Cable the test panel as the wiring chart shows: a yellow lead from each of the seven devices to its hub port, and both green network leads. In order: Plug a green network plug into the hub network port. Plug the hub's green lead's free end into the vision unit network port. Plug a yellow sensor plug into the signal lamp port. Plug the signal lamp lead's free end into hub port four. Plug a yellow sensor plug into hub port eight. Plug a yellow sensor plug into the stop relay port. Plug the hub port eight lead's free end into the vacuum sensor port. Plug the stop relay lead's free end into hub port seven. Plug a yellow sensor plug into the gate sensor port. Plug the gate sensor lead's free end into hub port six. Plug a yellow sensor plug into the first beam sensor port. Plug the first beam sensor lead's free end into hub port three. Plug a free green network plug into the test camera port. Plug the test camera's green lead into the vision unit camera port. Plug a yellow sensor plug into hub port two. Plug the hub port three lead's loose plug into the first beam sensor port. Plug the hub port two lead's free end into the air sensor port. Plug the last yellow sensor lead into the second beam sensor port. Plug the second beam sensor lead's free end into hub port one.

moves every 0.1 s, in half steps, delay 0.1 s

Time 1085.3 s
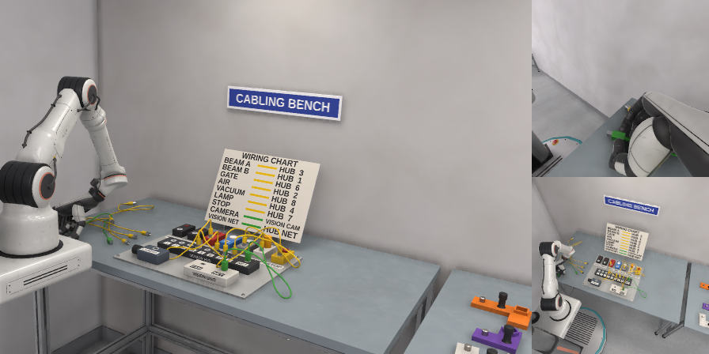C513 R329672686491586450401500517002t525548654i526582656m509561600r486557589l470556580e358538653

Rm500501497l500501497
hold
R501494496t500503499i501497499r499502499
R501486496
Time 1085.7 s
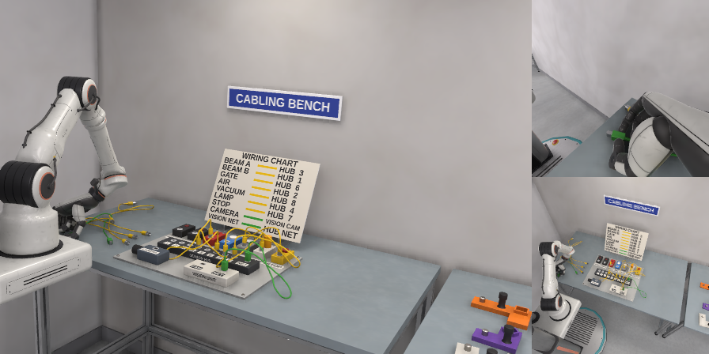C513 R329672686491586450401500517002t525548654i526582657m509562596r486558585l470558577e357538653

R500472498
R502462498500498500500
R506456501500496500500
R514452504502492500500
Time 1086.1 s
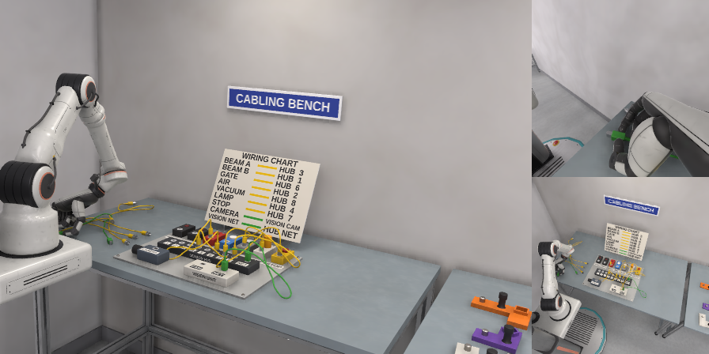C513 R330667686492586450401500516002t525548654i526582657m509562595r486559585l469558576e357535651

R524454514506482501500
R537462522506472501500
R552474530508462501500i500496498m500501499r500500499
R563484536510454501500t501504499m500501497r500501498l500500499
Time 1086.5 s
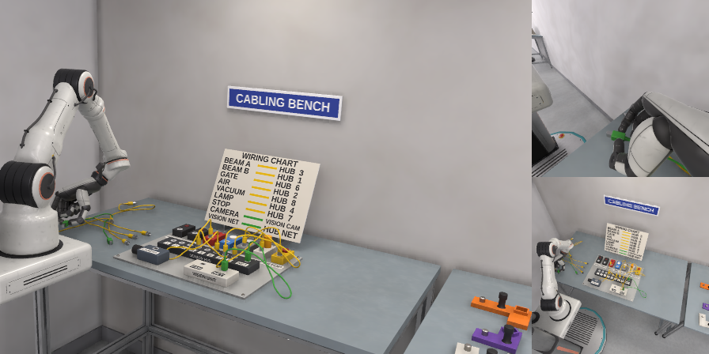C513 R335657689498588453400499504002t525548654i526582657m509562595r486559585l469558576e357533648

R571490541510448499500m500501496r500501497l500501498
R576494544508444497500t501505498i501495498m500501496r500501497l500501497
R578494546507444497500t501506498i501494497r500501497
R580494546507444497500m500500498
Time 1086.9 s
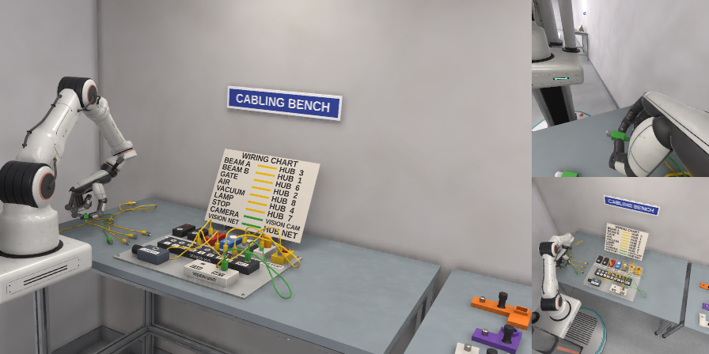C513 R351655698513591462406500467002t525549654i526582657m509563591r486560582l469559574e358540654

R582494546505442495500m500500499r499501498
R584494547503442492500l500501499
R586494549499442492500
R588492549497442492500
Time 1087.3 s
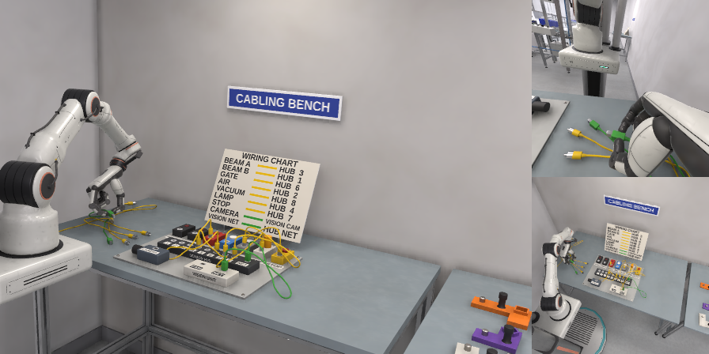C513 R369653709528592474427503432002t525549654i526581657m509564589r485561580l469559573e358549661

R588494549496444489500
R588494549494446487500
R576494544492454487500
R563494536494462487500
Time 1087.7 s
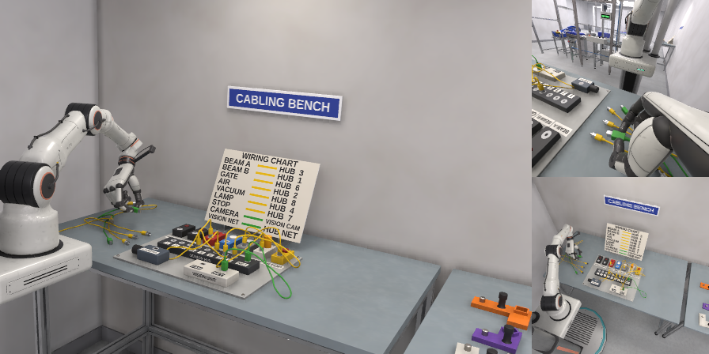C513 R389652721541590484460502408002t525549654i526581657m509564589r485561579l468560572e357561667

R545496525496472489500
R530496517497480492500
R515498508
R506498503500496498500
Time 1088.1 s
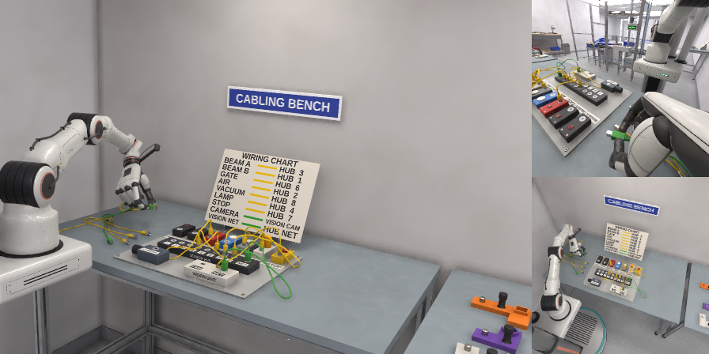C513 R400651727550586489480499402002t525549654i526581657m509564589r485561579l468560572e357568669

Ri501495498m500500499
Rt500503499i500497499m500501500l501499500
Rm500500502r500500502l501499502
Rm500499504r500499503l502498503
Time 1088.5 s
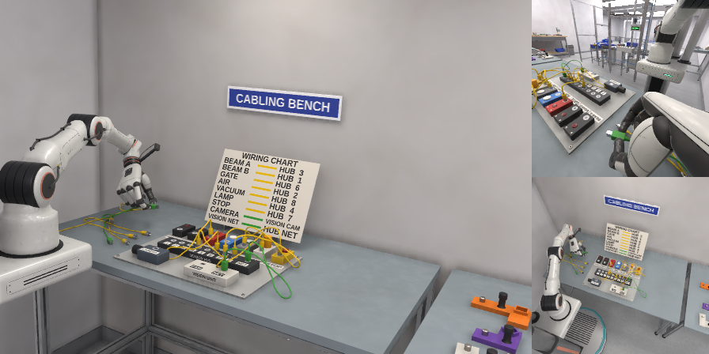C513 R401651728550586490482499402002t525549654i526582657m509564589r485561579l468560572e357568669

Rm500499504r500499503
Rm500499503r500499502l501499502 B505500500
B517500500
B533499500
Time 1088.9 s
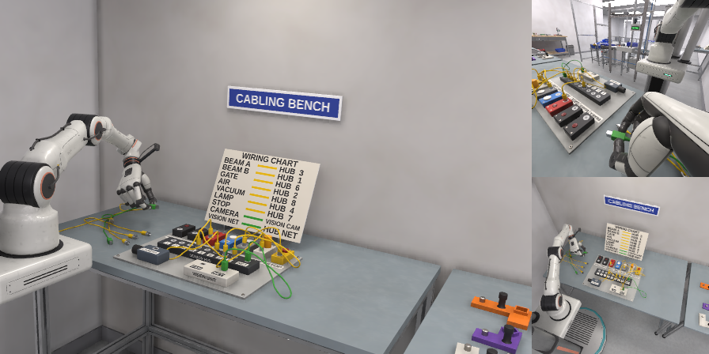C513 R401651728551586490482500402002t525549654i526582657m509563593r485559583l469558575e357568670

B546498500
B554498500
B557499500
B555499500
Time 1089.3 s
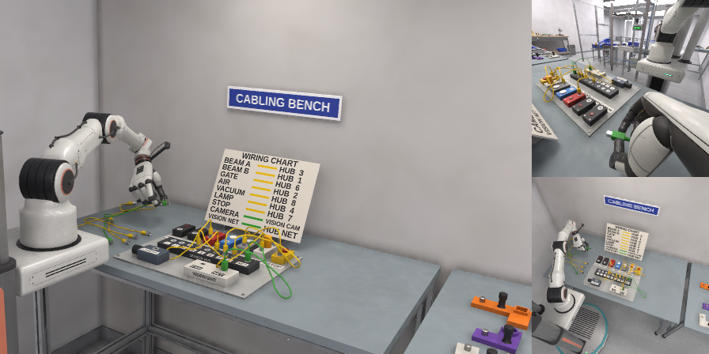C513 R411651744551586491482500402002t525549654i526582657m509562594r485559583l469558576e367568685

B548499500
R499496494 B537499500
B523499500
hold
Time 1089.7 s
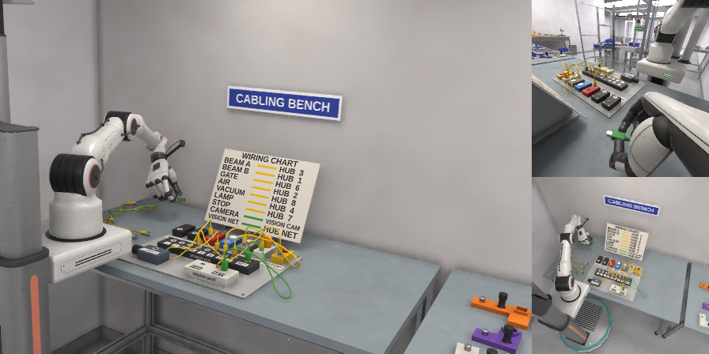C513 R422651762550586490482499402002t525549654i526582657m509562594r485559583l469558576e378568703

hold
hold
hold
hold
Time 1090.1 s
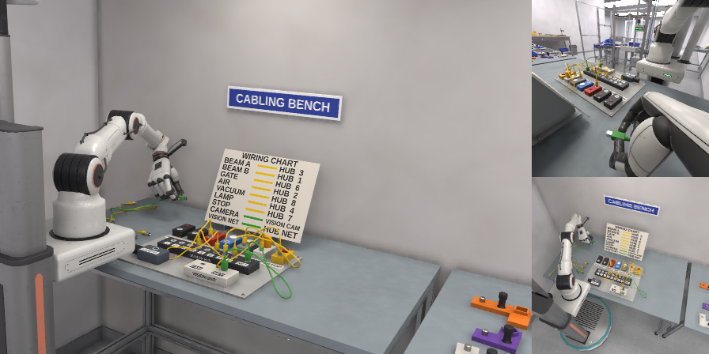C513 R422651763551586490482500402002t525549654i525582657m509562594r485559583l469558576e379568705

hold
hold
R500504498
R502510498
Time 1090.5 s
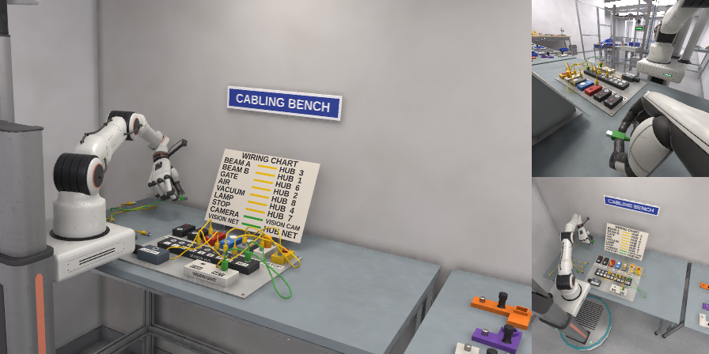C513 R423651763551586490482500402002t525549654i526582657m509562594r485559583l469558576e379568705

R502520498
R502528498
R504538499
R504544499502500500500
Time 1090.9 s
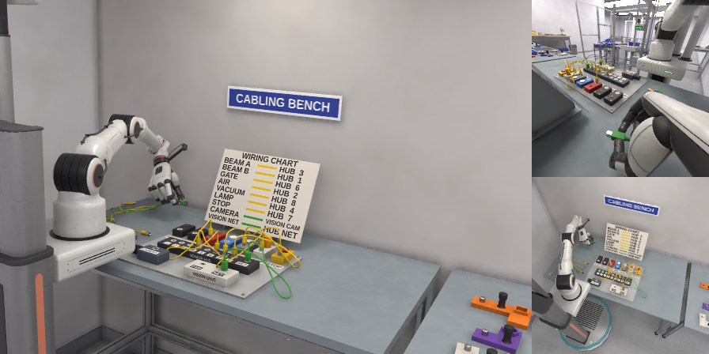C513 R423656764551586490482499402002t525549654i526582657m509562594r485559583l469558576e379572706

R504544501t501503499i501496498m500500501r500500501l501500501
R502540500m500501500r500501500l501500500
R502534500m500500499r500501499
R502528498l500501499
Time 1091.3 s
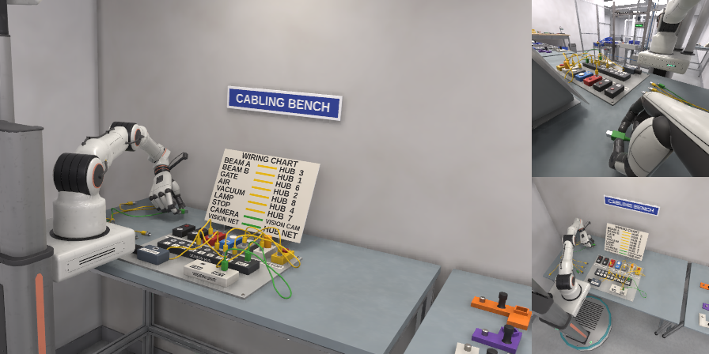C513 R424666764550586490481499402002t525549655i526582657m509563594r486560584l469558576e380578707

R502518498t501504499i501495498m500500498r500500498l500501498
R500512498t500503499i500497498m500500499r500500499l500500499
R500506498m500500501l501500500
R500504498r500500501l501499501
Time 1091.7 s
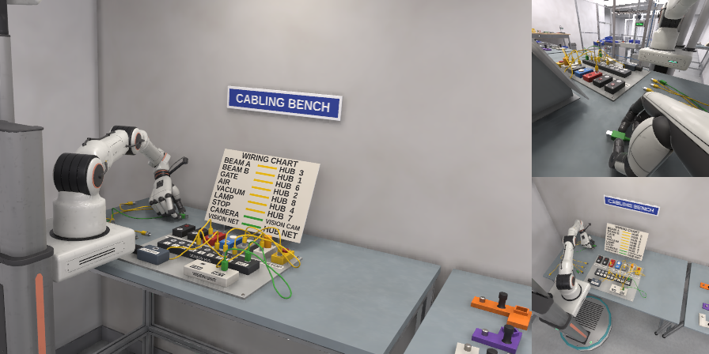C513 R424671764550586490482500402002t525549655i526582657m509563592r486560582l469558575e380582708

Rt501503499m500500502l501500502
hold
hold
Rt500502499r500499501
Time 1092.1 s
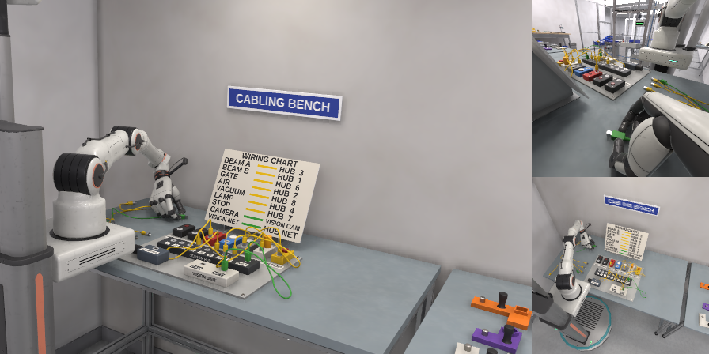C513 R424671764550586491482500402002t525549655i526582657m509562594r486560584l469558576e380582708

Rt500501500i500499500r500499500
Rt500499500i500501500r500500499
Rt500499500r500501499
Rt500498500i500502500
